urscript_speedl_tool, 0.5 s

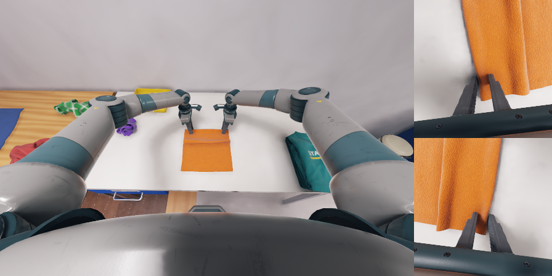R 111 749 538, -11 99 -10, 0 10 99, 25. L -105 750 538, 10 99 -11, -3 -10 -99, 26. Base. Head 0 57. Camera 1566, 0 84 54, 100 0 0

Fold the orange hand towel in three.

speedl(in_tool([0.000, -0.009, 0.000, 0.00, 0.00, 0.00]), a=5) # right
rq_move(225) # right
speedl(in_tool([0.002, 0.009, 0.000, -0.01, 0.00, 0.00]), a=5) # left
rq_move(224) # left
set_base([0.000, 0.000, 0.000])
set_head([0.00, 0.00])
